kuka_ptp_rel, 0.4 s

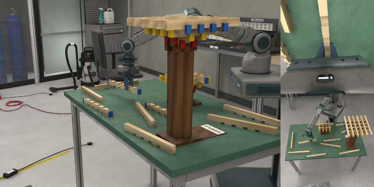R joints -15 66 -19 55 20 62 45, 740 86 848, 1 1 -100, -74 -67 -1, 17. Torso joints 529. Base. Camera 537 1863 1293, 8 -96 -26, -100 -8 -1

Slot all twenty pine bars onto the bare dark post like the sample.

PTP_REL {A1 -6.91, A2 -14.08, A3 -3.30, A4 16.81, A5 0.16, A6 -1.50, A7 2.32}
GRIP(0.3)
SET_torso({t1 -0.9})
